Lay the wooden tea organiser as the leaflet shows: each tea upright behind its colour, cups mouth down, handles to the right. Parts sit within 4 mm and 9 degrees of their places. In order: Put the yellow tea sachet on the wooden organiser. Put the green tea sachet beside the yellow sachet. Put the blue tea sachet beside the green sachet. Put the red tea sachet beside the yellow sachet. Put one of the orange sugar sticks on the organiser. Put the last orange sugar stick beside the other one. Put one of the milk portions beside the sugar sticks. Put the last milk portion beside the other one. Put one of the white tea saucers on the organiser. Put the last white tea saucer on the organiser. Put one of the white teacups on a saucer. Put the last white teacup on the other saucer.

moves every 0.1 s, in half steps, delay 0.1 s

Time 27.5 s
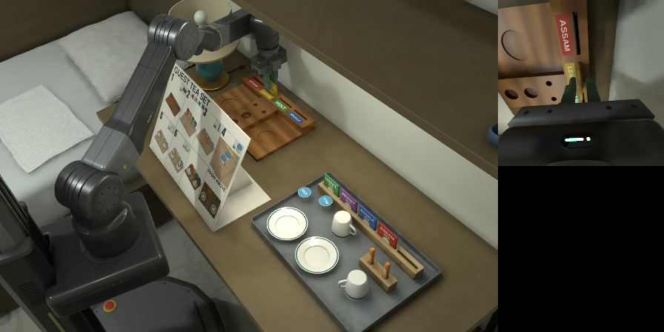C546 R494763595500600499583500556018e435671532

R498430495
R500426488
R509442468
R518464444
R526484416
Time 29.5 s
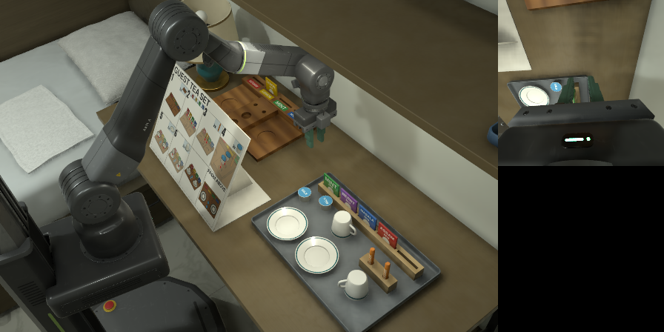C546 R523750506500600500584500555026e449639486

R529502404
R525502418
R516506443
R509510464
R504516481
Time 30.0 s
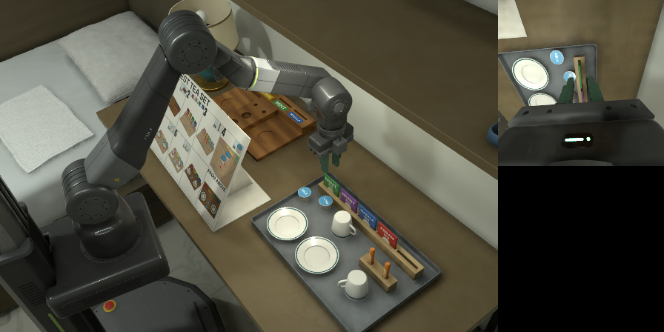C546 R530752484500600500584500555026e455640474

R502518492
R499514497
R498508499
hold
hold
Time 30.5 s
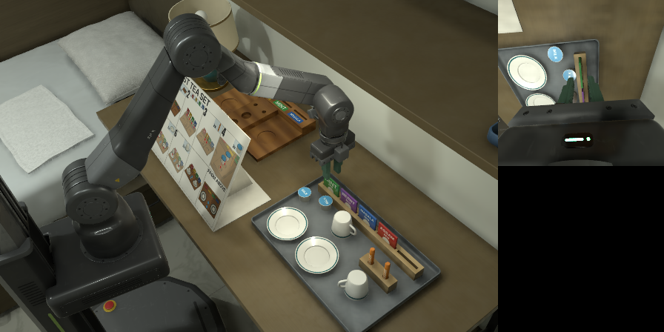C546 R530755483500600500584500555026e456641474

hold
hold
hold
R497498501
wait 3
R498512499
R498526499
R500536500
R498538499
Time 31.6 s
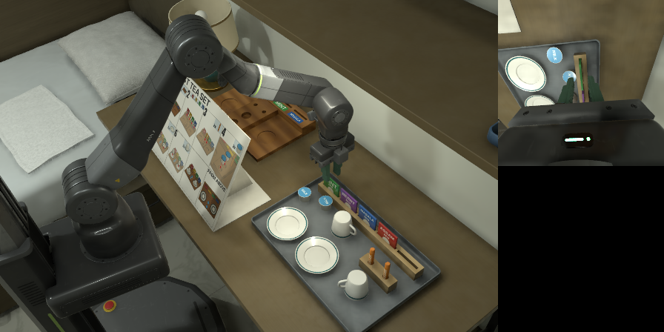C546 R530758483500600500584500555026e457642475

R498532499
R498520499
R497510501
hold
hold
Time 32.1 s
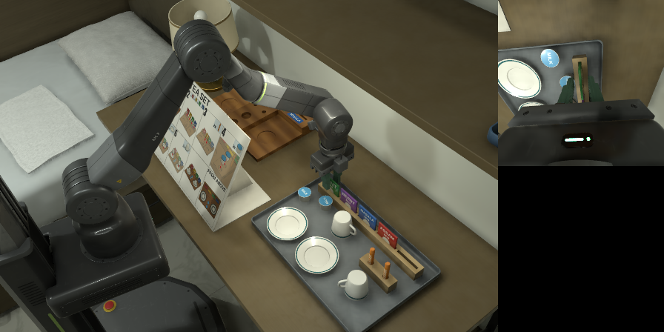C546 R530765483500600500584500555026e461646476

R498498499500500500474
hold
hold
hold
hold
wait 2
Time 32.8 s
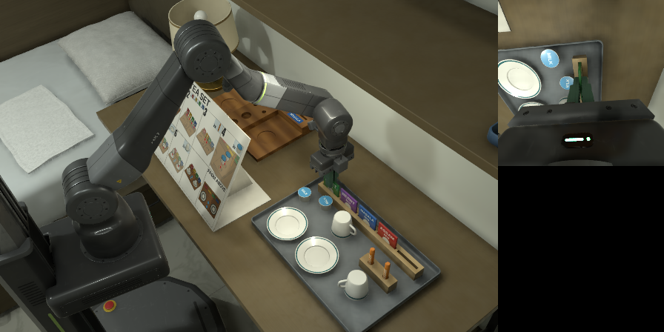C546 R530766483500600500584500555004e461646476

hold
R498476499
R497452501
R498428503
R496414511
R490410534
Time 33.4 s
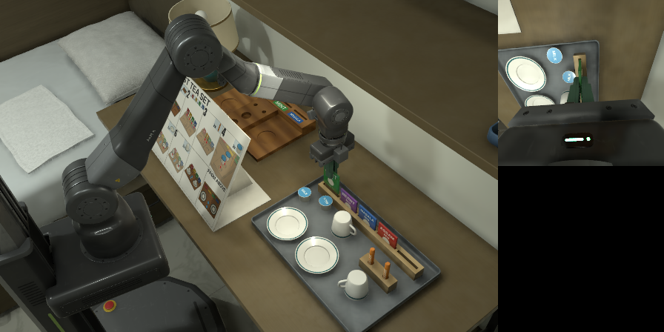C546 R530752484500600500584500555003e455640474

R482420561
R475448585500498500500
R472476599
R470496607
R470504607
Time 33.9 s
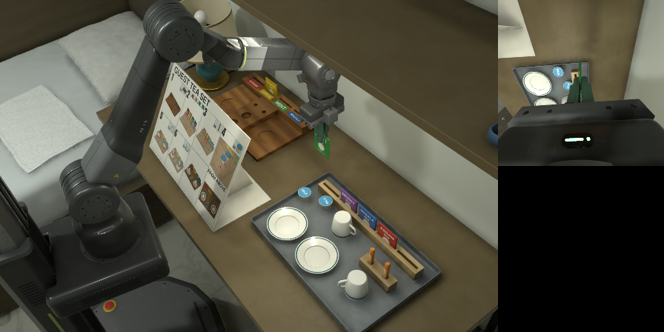C546 R524740507500600499583500555003e446636483

R470506607
R470504607
R470504607
R468506606
R468504606
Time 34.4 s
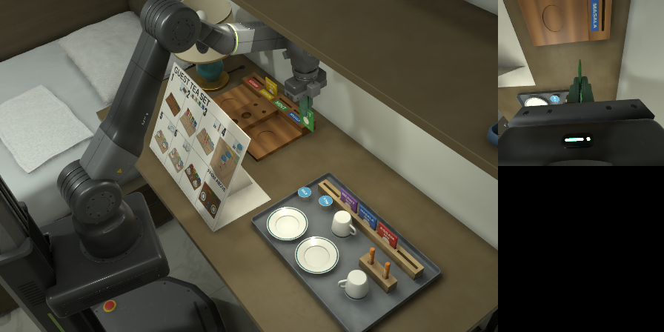C546 R517742533500600499583500555003e444640495

R470504607
R471504605
R471506605502498501500
R472506603
R473508597
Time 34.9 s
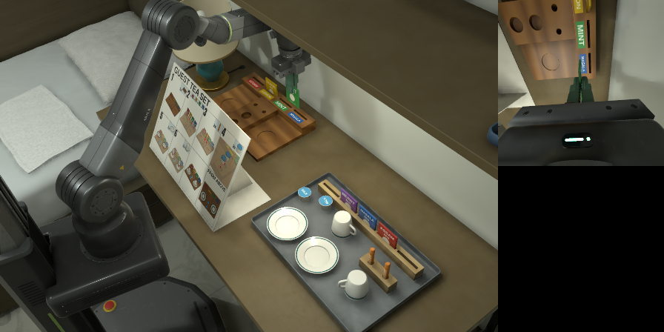C546 R509743562500600499583501556003e440648510

R477516579
R483526555
R491534532
R495540518
R496534507
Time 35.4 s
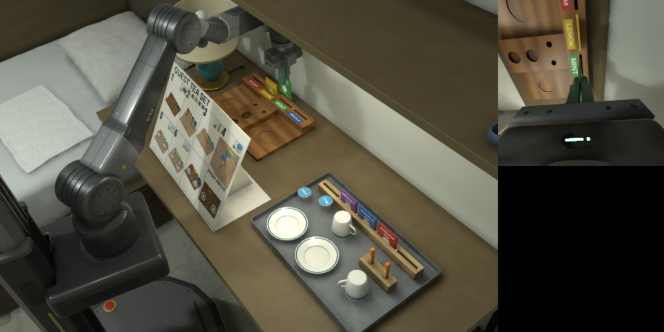C546 R504751579500600500583501556003e440660522

R497524501
R499512497
R499506497
R499502497
hold
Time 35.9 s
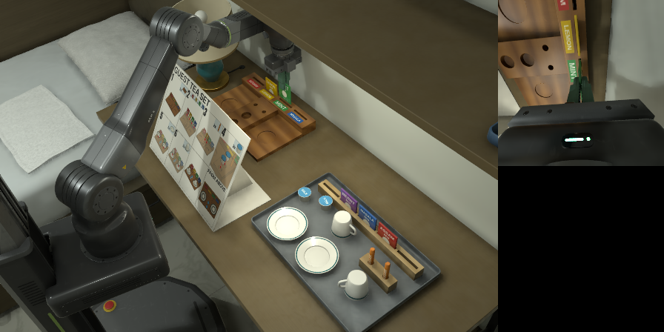C546 R504756580500600500583500556003e440662523

hold
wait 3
R498496495
hold
hold
hold
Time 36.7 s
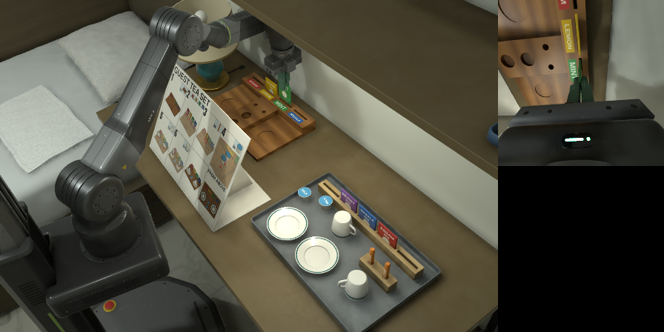C546 R504755579500600500583500556003e440661522

R499500497
R499504497499500497500
R499508497
R499508497
R499508497
R499508497
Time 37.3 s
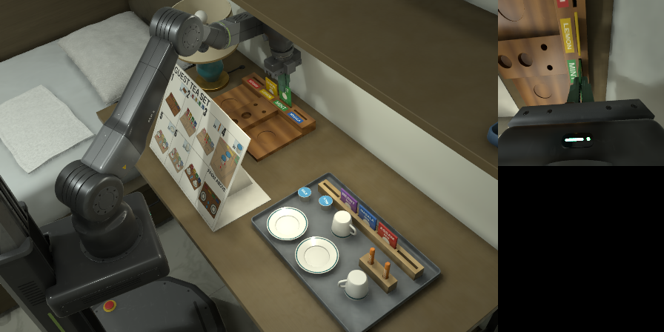C546 R504758579501600499583500556003e440662523

R499508497
R499508497
R499508497
R499508497
R498508499
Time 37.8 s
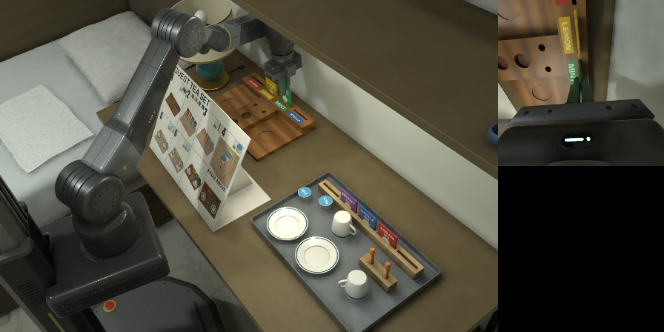C546 R504760579501600499583500556003e441663523

R498508499
R499510497
R499510497
R499508497
R499508497
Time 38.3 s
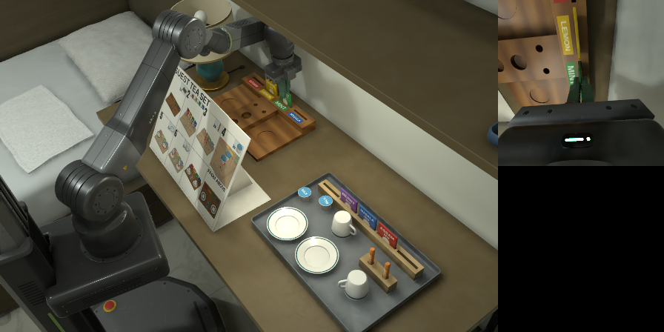C546 R504763579501600499583500556003e441665524

R499508497500500500515
R499506497
hold
hold
hold
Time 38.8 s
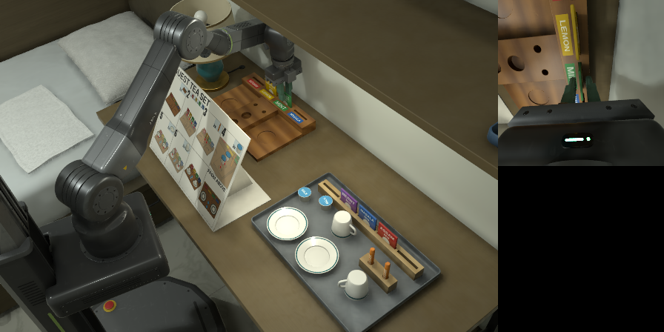C546 R504765579501600499583500556018e441666524

hold
hold
hold
hold
hold
